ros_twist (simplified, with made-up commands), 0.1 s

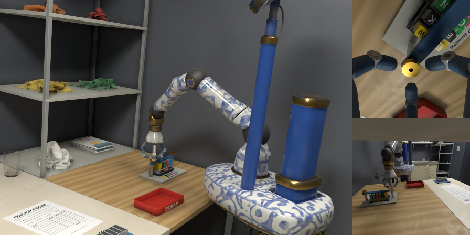R 574 137 103, -1 0 -100, -87 -49 0, 42, tips 0 -29 133, 25 15 133, -24 14 132. Base. Camera -920 1199 687, 77 -61 -19, -60 -79 10

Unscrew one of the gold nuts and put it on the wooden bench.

twist: {linear: {x: 0.001, y: 0.001, z: -0.033}, angular: {x: 0.00, y: 0.00, z: 0.00}}
gripper: {position: 0.035}
thumb: {thumb_x: 0.000, thumb_y: -0.011, thumb_z: 0.008}
index: {index_x: 0.013, index_y: 0.007, index_z: 0.018}
middle: {middle_x: -0.018, middle_y: 0.009, middle_z: 0.026}
cmd_vel: {linear: {x: 0.000, y: 0.000}, angular: {z: 0.00}}
